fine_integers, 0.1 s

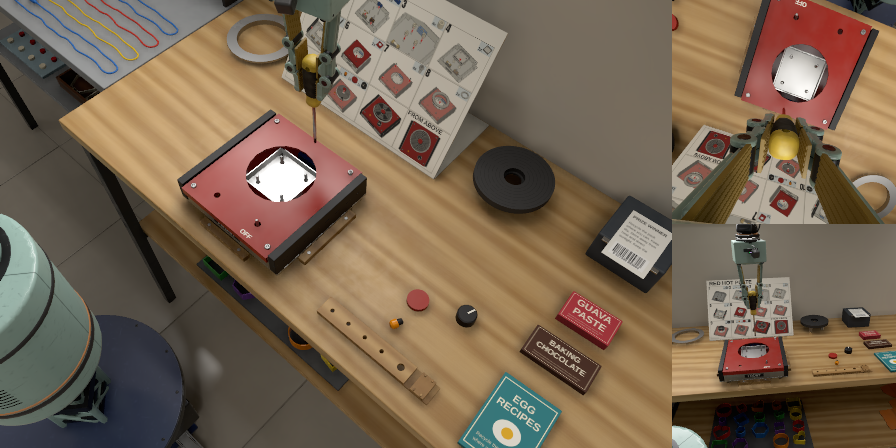R 216 -632 236, 0 0 -100, 60 80 0, 30. Base. Camera -534 -585 947, 54 -6 -84, -12 -99 0
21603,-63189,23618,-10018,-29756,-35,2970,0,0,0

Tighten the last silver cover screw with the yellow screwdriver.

20587,-64150,23622,-4971,-31015,38,2000,-13,1,-2
